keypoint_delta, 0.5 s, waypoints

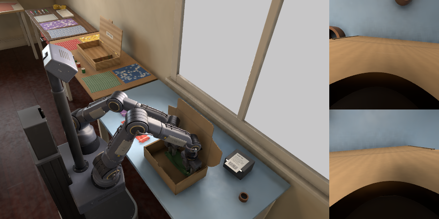R 171 1054 779, 4 100 3, 58 0 -81, 26. L 79 1054 911, 4 100 3, 58 0 -81, 26. Base. Camera 1070, 2 63 78, 100 -3 0

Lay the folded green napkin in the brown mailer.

R508502490484500520513500479 L492503509517500481487500521 B500500500
